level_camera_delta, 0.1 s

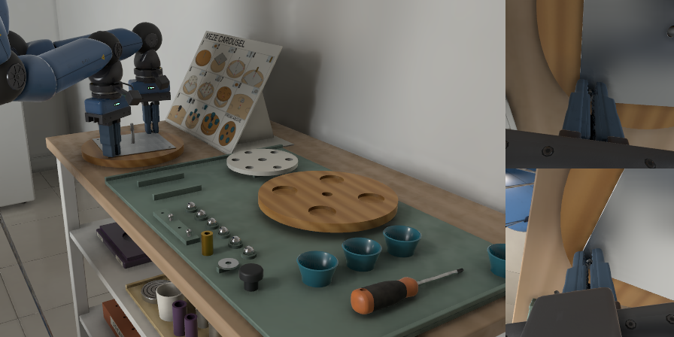R -315 394 1222, 0 100 0, 46 0 89, 8. L -255 393 1405, 0 100 0, -93 0 -36, 8. Base. Camera 429, 0 34 94, 100 0 0

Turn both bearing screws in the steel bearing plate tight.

R500500501500554500492 L500500500499554500492 B500500500
